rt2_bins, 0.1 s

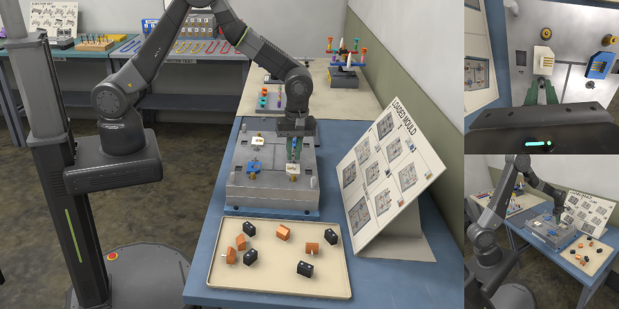R 553 -284 114, 0 1 -100, -97 23 1, 14. Base. Camera 104 -1207 687, 23 84 -49, 96 -28 -2

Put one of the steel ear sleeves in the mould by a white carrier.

0 128 128 125 128 128 128 254 128 128 128
